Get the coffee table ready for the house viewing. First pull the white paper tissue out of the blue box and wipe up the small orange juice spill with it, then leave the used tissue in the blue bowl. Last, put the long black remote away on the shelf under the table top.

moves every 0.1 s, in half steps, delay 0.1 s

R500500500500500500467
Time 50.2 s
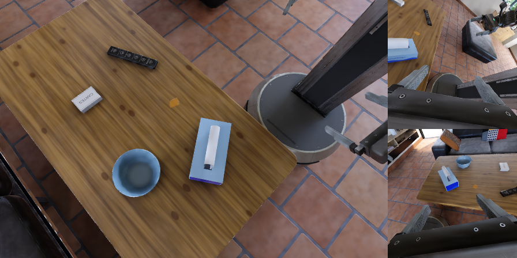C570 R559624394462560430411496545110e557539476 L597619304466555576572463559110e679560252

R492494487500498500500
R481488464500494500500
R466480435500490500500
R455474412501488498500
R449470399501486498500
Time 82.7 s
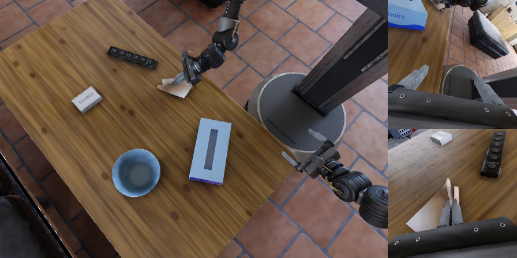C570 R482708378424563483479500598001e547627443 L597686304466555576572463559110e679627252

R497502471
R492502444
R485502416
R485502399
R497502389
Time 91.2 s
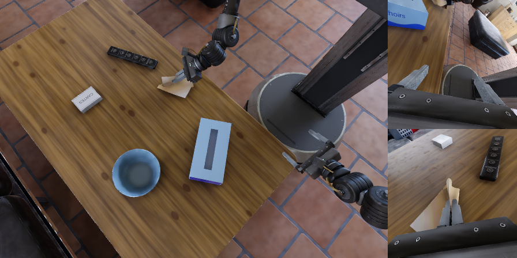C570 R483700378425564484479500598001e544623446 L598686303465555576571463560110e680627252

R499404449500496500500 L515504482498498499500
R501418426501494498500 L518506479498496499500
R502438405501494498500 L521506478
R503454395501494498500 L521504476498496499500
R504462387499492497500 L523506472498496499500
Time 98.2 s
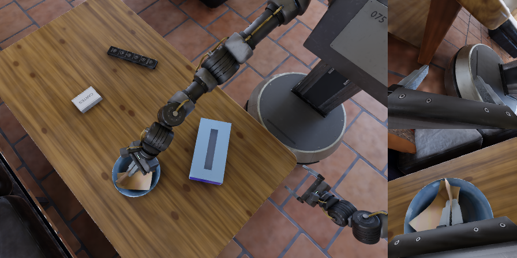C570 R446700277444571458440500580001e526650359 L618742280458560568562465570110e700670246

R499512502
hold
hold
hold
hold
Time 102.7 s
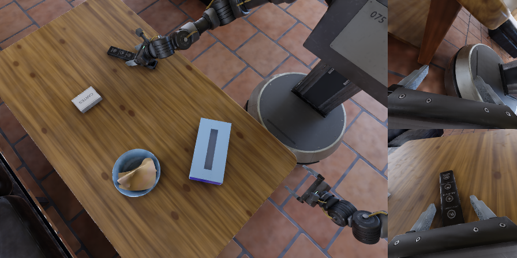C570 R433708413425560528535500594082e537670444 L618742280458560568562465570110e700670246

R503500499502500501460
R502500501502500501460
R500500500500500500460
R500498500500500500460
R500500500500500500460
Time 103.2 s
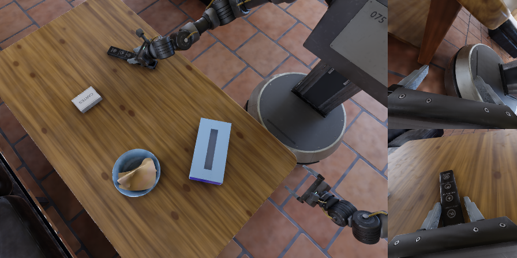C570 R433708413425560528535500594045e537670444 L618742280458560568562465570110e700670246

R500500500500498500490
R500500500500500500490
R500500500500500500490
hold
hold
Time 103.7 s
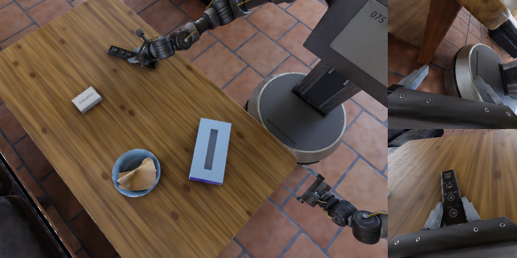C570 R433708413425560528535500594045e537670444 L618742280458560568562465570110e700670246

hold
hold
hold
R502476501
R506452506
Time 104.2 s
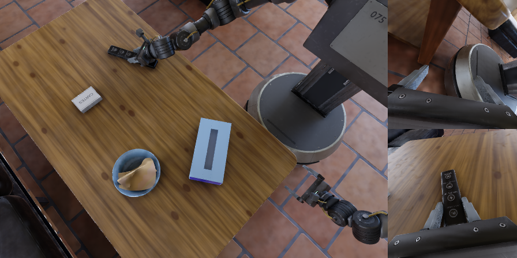C570 R434707413425560528534500594045e537670444 L618742280458560568562465570110e700670246

R520434526498502499500
R538438549499506497500
R555458573501510498500e548506551
R564480584502512501500e558504559
R570498591502512501500e566502564
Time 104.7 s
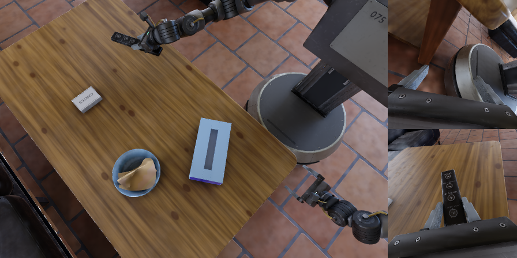C570 R442696424427561530538500592045e543670451 L618742280458560568562465570110e700670246

R572502591500512500500
R573506587500512500500
R576510584500512500500
R581514582500512500500
R582516580500510500500
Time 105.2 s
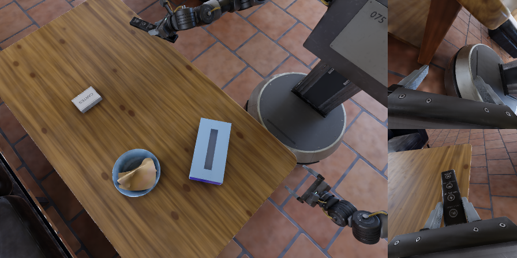C570 R462697447430561538548500588045e565671468 L618742280458560568562465570110e700670246

R580518573502508501500e584482549
R576518567502506501500e580480543
R562516552500506500500e564478535
R546512538e546482525
R525506519e522490514
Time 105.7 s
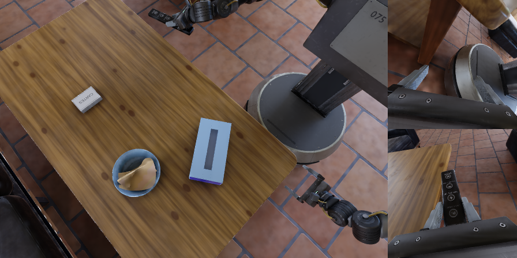C570 R479701461432561541552500586045e583667477 L618742280458560568562465570110e700670246

Re509496505
Re499498502
Re498500499
hold
R500502500e498502499 L500502500
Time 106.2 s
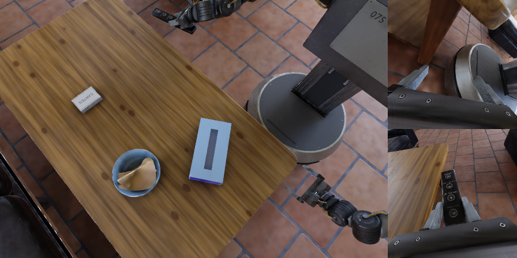C570 R480702462432561541552500585045e584666478 L618742280458560568562465570110e700670246

R500510500e498510499 L500512500e500510500
R500524500e497524501 L500524500e500524500
R501536498e499538502 L500538500e500538500
R500546500e497542503 L500548500e500546500
R500556500e496542505 L502558501e497552503
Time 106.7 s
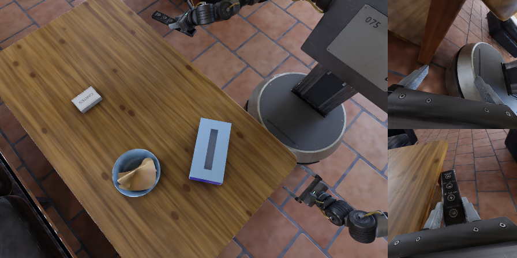C570 R480707462432561541552500585045e584670478 L618748280458560568562465570110e700675246

R500556500e495542502 L500556500e497550503
R502548501e497544501 L500548500e497546501
R500542500e500544500 L500542500e500544500
R500542500e500544500 L500544500e500544500
R500542500e500544500 L500544500e500544500
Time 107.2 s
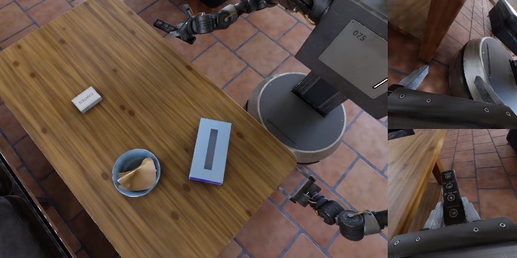C570 R480720462432561541552500585045e584681478 L618760280458560568562465570110e700686246

R500542500e499542502 L500544500e500544500
R500542500e497544501 L500544500e500544500
R500544500e497544501 L500544500e500546500
R500544500e500544500 L500544500e500546500
R502542501e500546500 L500544500e500544500
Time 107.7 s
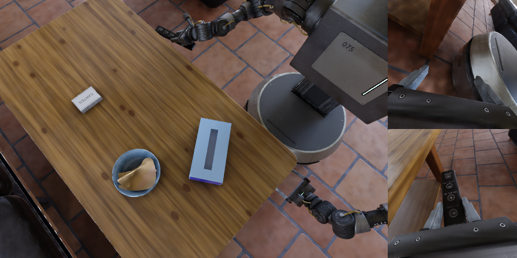C570 R480732462432561541552500585045e584694478 L618773280458560568562465570110e700700246

R503542499e500544500 L500544500e500544500
R500542500e498544499 L500542500e500544500
R500542500e498544499 L500542500e503544499
R500532500e503548499 L499534502e505540498
R500520500e503538497 L500522500e506530496
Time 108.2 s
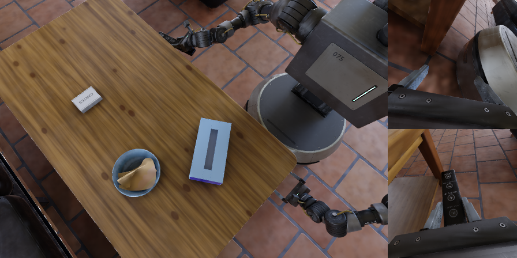C570 R480742462432561541552500585045e584706478 L618783280458560568562465570110e700710246

R500506500e501520498
Re500502500
Re500496500
Re497498501
Re497498501
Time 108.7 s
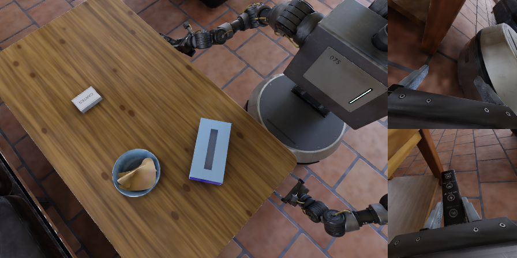C570 R480743462432561541552500585045e584708477 L618784280458560568562465570110e700712246

Re497500501
Re500498500
R501500498 L500500500
R498514487500494500500
R498534470502484501500
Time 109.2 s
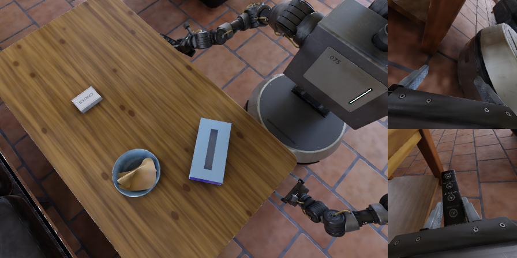C570 R480744461432561540551500586045e584708478 L618784280458560568562465570110e700712246

R497560448502474501500
R497578431500466500500e491504497
R496588420500462500500e494522481
R495590418499462502500
R495588411499462502500
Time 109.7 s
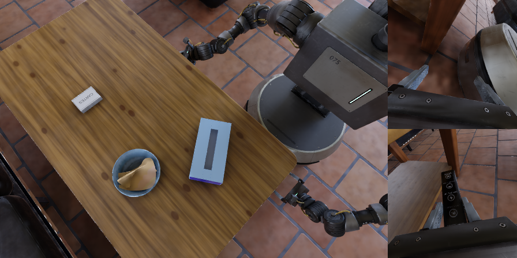C570 R478762445423560521526499596045e581709476 L618784280458560568562465570110e700712246

R495584407498462499500
R491572401498464499500
R488564396500468500500
R484552390500472500500
R483542386500476500500e469542438
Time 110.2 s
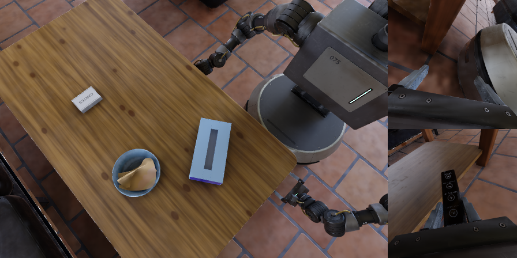C570 R476779424420560501500499600045e577715469 L618784280458560568562465570110e700712246

R478530382500478500500e468540435
R478522382500480500500e467536431
R478514384500482500500e465532430
R478512384498484499500
R478512384498484499500
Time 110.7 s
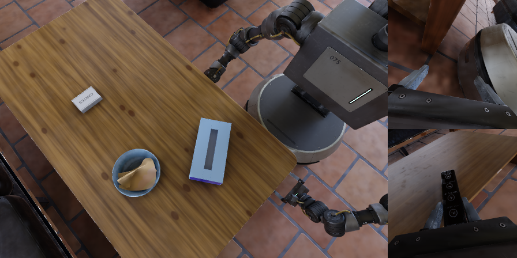C570 R470786395421560487483499599045e568725452 L618784280458560568562465570110e700712246

R476510383500484500500
R476508381500484500500
R476506381500484500500
R478504384500482500500e466510416
R478504388500484500500e468506417
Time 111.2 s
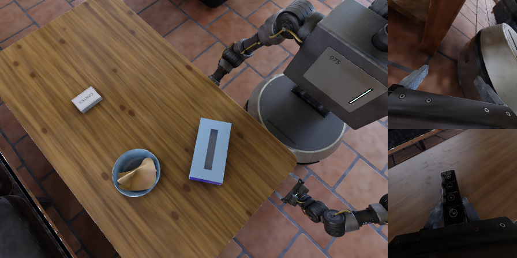C570 R464788366424560476470499595045e558730433 L618784280458560568562465570110e700712246

R485512412500488500500e476504430
R490522444500492500500e485502448
R496520475
hold
hold
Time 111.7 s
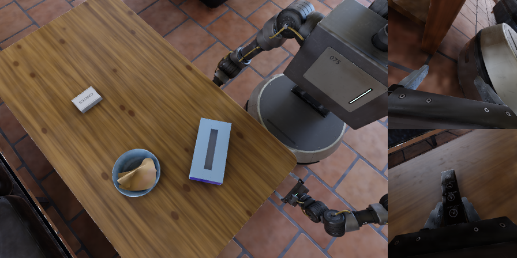C570 R461792350426560470462499593045e553731417 L618784280458560568562465570110e700712246

hold
hold
R499500502
R499504502
R500508500
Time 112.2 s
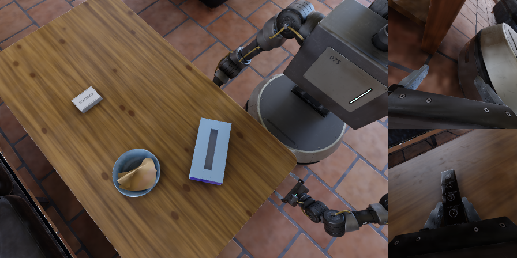C570 R461792350426560470462499593045e553731418 L618784280458560568562465570110e700712246

R501510498
R500510500
R500510500
R500512500
R500500500500500500500
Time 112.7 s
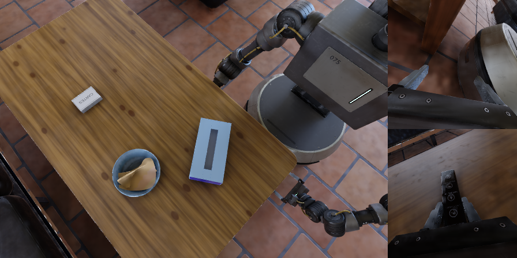C570 R461794350425559470462500593045e553731416 L618784280458560568562465570110e700712246

hold
hold
hold
hold
hold
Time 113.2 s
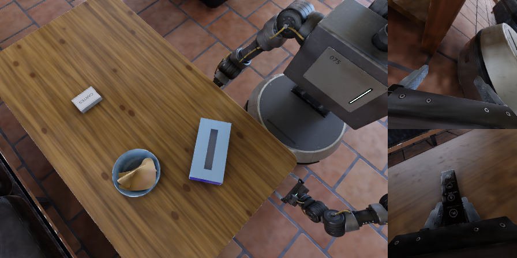C570 R461794350425559470462500593045e553731416 L618784280458560568562465570110e700712246

R502500501501500498530
hold
hold
hold
hold
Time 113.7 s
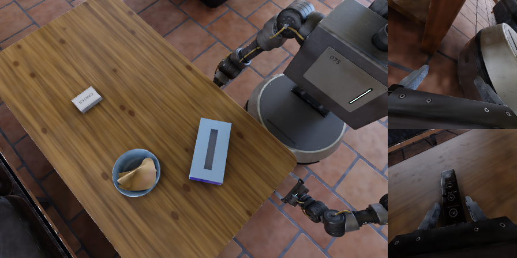C570 R461794350426560470462500593067e553731417 L618784280458560568562465570110e700712246

hold
hold
R507488505
R516472514501500498500
R523464538501502498500
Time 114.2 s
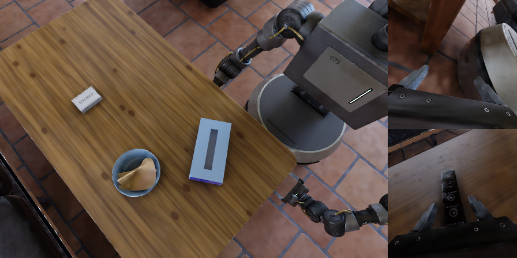C570 R462793351426560470462500593075e553731417 L618784280458560568562465570110e700712246

R524466564501504498500
R522476588
R516486599500504500500
R514494603500506500500e527484580
R513494602500508500500e529482574
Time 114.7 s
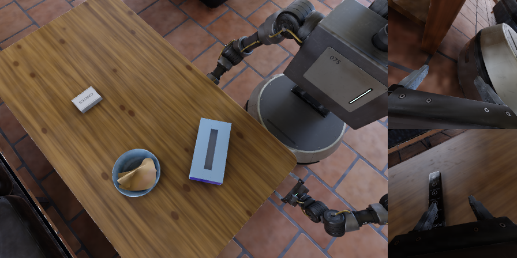C570 R467787369426561473465500594075e557728436 L618784280458560568562465570110e700712246

R513494600500506500500e527478573
R511494595500506500500
R509496582
R506496560500504500500
R505500534
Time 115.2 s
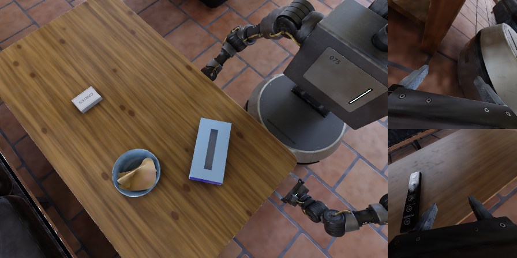C570 R470785392425561476470500595075e563723453 L618784280458560568562465570110e700712246

R503500516
hold
R500500500
hold
hold
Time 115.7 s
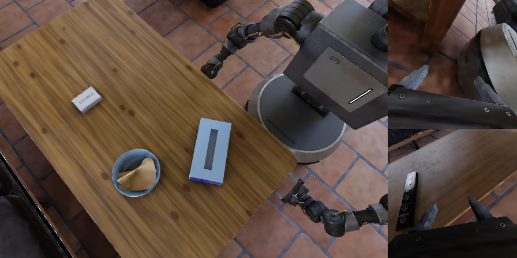C570 R471785395425561477470500595075e564721456 L618784280458560568562465570110e700712246

hold
hold
hold
hold
hold
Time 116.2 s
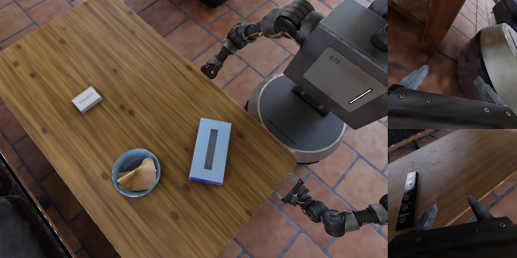C570 R471785395425561477470500595075e564721456 L618784280458560568562465570110e700712246

hold
hold
hold
hold
hold
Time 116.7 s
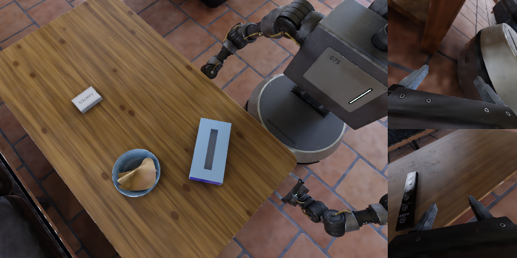C570 R471785395425561477470500595075e564721456 L618784280458560568562465570110e700712246

hold
hold
hold
hold
hold
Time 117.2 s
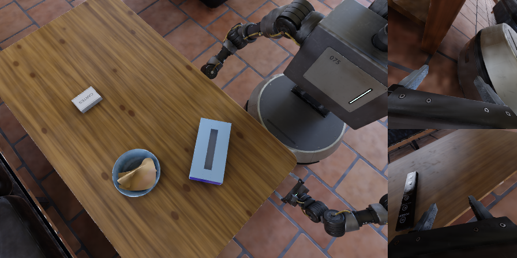C570 R471785395425561477470500595075e564721456 L618784280458560568562465570110e700712246

done
